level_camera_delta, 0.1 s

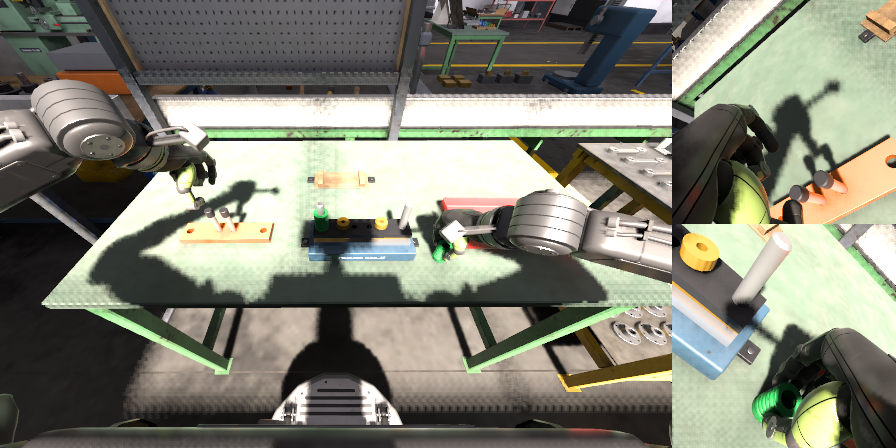R 237 403 290, 1 100 0, -9 0 100, 23, tips 15 28 124, 21 66 125, 4 67 125, -13 61 122, -28 63 110. L -268 307 359, 0 100 0, 2 0 -100, 31, tips 16 -16 107, 16 -79 108, 6 -43 74, -10 -41 66, -22 -39 60. Base. Head 0 48. Camera 438, 0 74 67, 100 0 0

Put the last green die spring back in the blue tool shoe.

R500485500500500500485t501512497i500494498m501496499r500500500l500501500 L500500500500500500500t500500500i500499500m500501500r500500500l500500500 B500500500 E500499
